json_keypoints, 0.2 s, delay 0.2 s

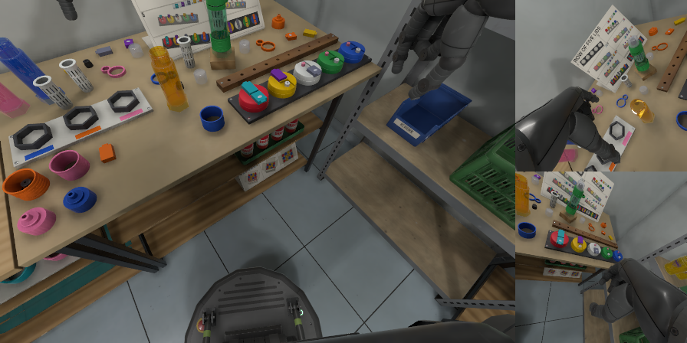R 398 -248 1049, 0 0 -100, 100 1 0, 24, tips 15 20 124, 15 74 126, 6 43 74, -10 40 66, -21 39 59. L 604 226 1078, 0 0 -100, -100 0 0, 72, tips 15 12 123, 15 -105 124, 6 -44 75, -10 -40 68, -21 -38 63. Base. Camera 159 -9 1232, 50 -7 -86, -10 -99 2
{"right": {"points": [397.3, -247.7, 1168.8, 376.0, -248.5, 1048.7, 419.8, -248.1, 1048.9], "thumb": [14.8, 19.9, 124.4], "index": [15.0, 74.1, 125.8], "middle": [6.4, 43.3, 74.4], "ring": [-9.8, 40.5, 65.7], "little": [-21.5, 39.2, 59.5]}, "left": {"points": [604.2, 226.1, 1198.4, 558.0, 226.3, 1078.5, 649.9, 226.3, 1078.3], "thumb": [15.2, 12.2, 123.0], "index": [15.4, -105.3, 123.9], "middle": [6.3, -44.2, 74.8], "ring": [-10.2, -40.0, 68.2], "little": [-21.5, -38.0, 63.4]}, "base": [0.0, 0.0, 0.000]}

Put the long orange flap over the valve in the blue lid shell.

{"right": {"points": [397.3, -248.0, 1168.7, 376.1, -248.7, 1048.6, 419.8, -248.4, 1048.8], "thumb": [14.7, 20.0, 124.4], "index": [14.9, 73.8, 125.8], "middle": [6.3, 43.3, 74.5], "ring": [-9.8, 40.6, 65.3], "little": [-21.1, 39.3, 59.1]}, "left": {"points": [601.0, 235.4, 1185.7, 562.8, 235.1, 1066.0, 637.7, 229.6, 1065.6], "thumb": [15.2, 0.2, 124.7], "index": [15.4, -93.2, 125.5], "middle": [6.4, -44.0, 74.2], "ring": [-10.0, -39.8, 66.5], "little": [-21.5, -39.1, 59.4]}}
